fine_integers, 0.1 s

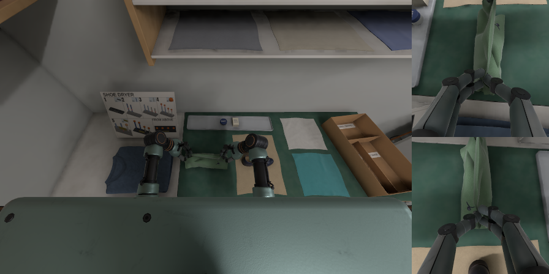R 408 -98 97, 10 49 -87, 99 0 12, 0, tips 0 -6 146, 12 4 147, -12 4 147. L 422 97 100, 11 -50 -86, -99 -1 -12, 0, tips 0 14 144, 12 0 145, -12 0 145. Base. Head 0 60. Camera 119 0 813, 49 0 -87, 0 -100 0
40804,-9783,9657,-19481,-20080,-6296,0,0,-603,14575,1151,404,14716,-1152,370,14676,42206,9651,10000,19451,-19907,6503,0,0,1357,14407,1152,-33,14535,-1151,-14,14515,0,0,0,3,10516

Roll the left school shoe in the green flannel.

38992,-9778,8787,-19343,-20191,-6535,0,0,2038,12947,1151,-1766,13560,-1152,-1648,13532,40894,9531,9434,19261,-19955,6815,0,0,-877,13291,1151,1561,13639,-1152,1669,13599,8,-2,0,-16,10518
